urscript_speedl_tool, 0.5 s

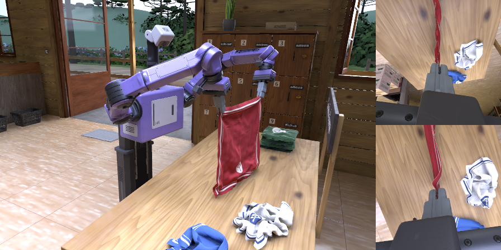R 132 225 968, 30 91 28, 80 -7 -60, 2. L 361 224 1273, -19 91 -36, 64 -16 -75, 2. Base. Camera 1414, 1 29 96, 100 -2 0

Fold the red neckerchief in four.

speedl(in_tool([-0.022, -0.063, 0.049, 0.02, 0.01, 0.01]), a=5) # right
rq_move(255) # right
speedl(in_tool([0.006, -0.067, 0.050, 0.02, -0.02, 0.02]), a=5) # left
rq_move(255) # left
set_base([0.000, 0.000, 0.000])
